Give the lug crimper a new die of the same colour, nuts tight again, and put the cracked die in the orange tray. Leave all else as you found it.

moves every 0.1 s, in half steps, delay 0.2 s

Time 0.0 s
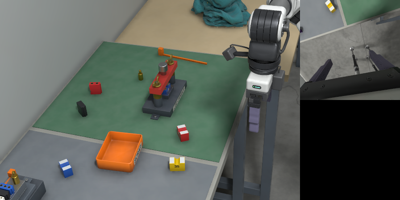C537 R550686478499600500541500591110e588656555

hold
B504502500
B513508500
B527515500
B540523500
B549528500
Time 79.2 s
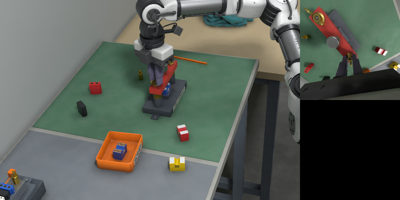C537 R488708550500600500572500431015e577663566

hold
hold
hold
hold
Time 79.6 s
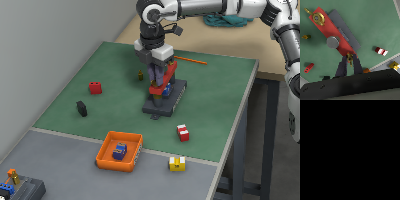C537 R488708550500600500572500431032e577663566

R500500500
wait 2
R528496504500496500500
R552494506500494500500
R558496492500492500500
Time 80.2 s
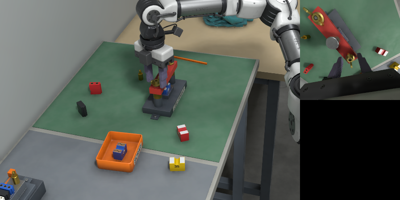C537 R489709550500600500573500431043e578663566

R541500472500492500500
R513502453499492498500
R488500447499492498500
R462500459500490500500
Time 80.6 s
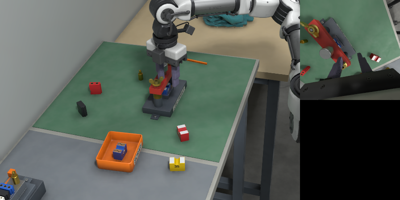C537 R498708548499600501576501435043e586663566

R450500480500490500500
R454500512500492500500
R470500540500492500500
R496500555498492501500
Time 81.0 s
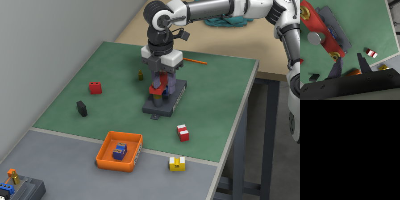C537 R491708541500600500580500440042e577663566

R522502556500492500500
R546502538500492500500
R552500514501492502500
R543500481500492500500
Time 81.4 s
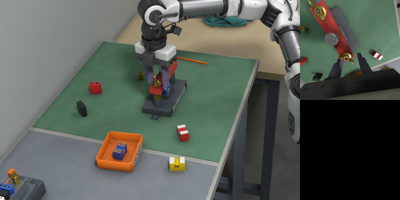C537 R491708549500600499583500444043e578665567

R523500458502492499500
R495500446502492499500
R471500451500492500500
R455500473499490498500
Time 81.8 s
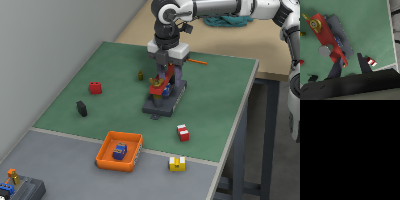C537 R499708547499600501586501449043e585665567

R451502504499490498500
R466502535500492500500
R486502552498492501500
R514500556500492503500
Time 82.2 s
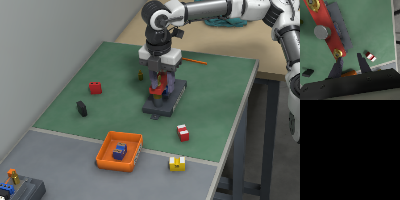C537 R491708543501600500589500455042e576665567

R537502550501492502500
R550500520500492500500
R546500488500492500500
R529500461502492499500
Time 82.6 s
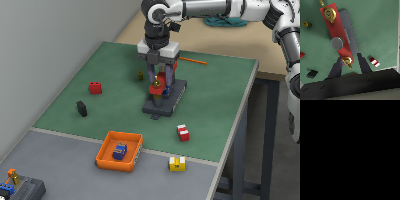C537 R494709553499600500592500460043e583668568

R507500445502492499500e495486494
R478500449499492498500e468486494
R458500464499490498500
R453500497500490500500
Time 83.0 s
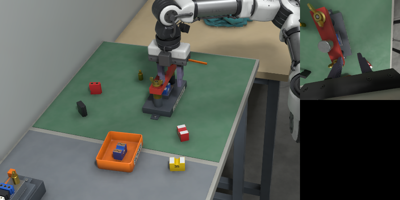C537 R499709546500600501594501465043e584666567

R460502527500492500500
R480500550498492501500
R502502560500492500500
R531502552501492502500
